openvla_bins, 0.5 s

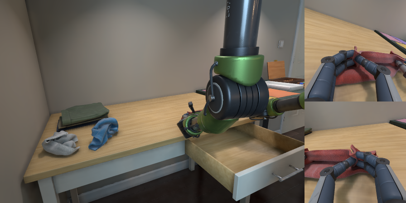R 367 56 984, -48 4 88, 87 -14 48, 0, tips 0 -7 141, 12 9 145, -12 8 144. L 208 78 933, -4 -3 100, 95 -31 3, 0, tips 0 7 142, 12 -9 145, -12 -7 144. Base. Camera 1184, -5 -96 -26

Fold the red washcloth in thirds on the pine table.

141 127 126 128 128 128 68 128 102 138 128 149 135 128 149 135 120 130 120 128 128 128 70 128 154 138 128 106 135 128 102 136 128 128 128
